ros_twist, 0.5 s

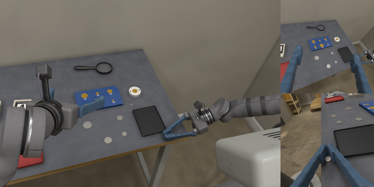R 454 -98 18, 3 93 -38, 100 -4 0, 0. L 452 235 344, 71 -42 -56, -49 -87 5, 124. Camera -3 270 854, 61 -30 -73, -34 -93 10

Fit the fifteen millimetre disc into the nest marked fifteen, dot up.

right_twist: {linear: {x: -0.001, y: -0.037, z: 0.000}, angular: {x: 0.00, y: 0.00, z: 0.00}}
right_gripper: {position: 0.000}
left_twist: {linear: {x: 0.000, y: 0.000, z: 0.000}, angular: {x: 0.00, y: 0.00, z: 0.00}}
left_gripper: {position: 0.124}
